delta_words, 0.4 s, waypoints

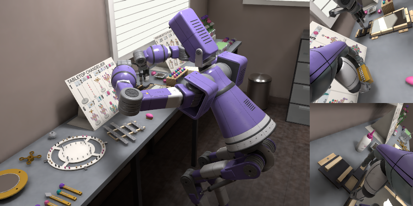R -101 750 1850, 0 100 0, 23 0 97, 46, tips 15 5 125, 15 89 125, 6 44 74, -10 40 66. L -158 683 1492, -1 100 1, 8 1 -100, 40, tips 15 -18 124, 23 -72 126, 7 -73 126, -10 -43 56. Base. Camera 827, -1 45 89, 100 3 0

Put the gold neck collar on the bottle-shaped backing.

R right 44 up 30 near 6 ccw 29 open 1t500501500i500500500m500500499r500500500 L right 19 down 19 away 95 tipaway 1 cw 8 tipleft 2 close 15t501491499i500505499m500505498r500500500 B500500500
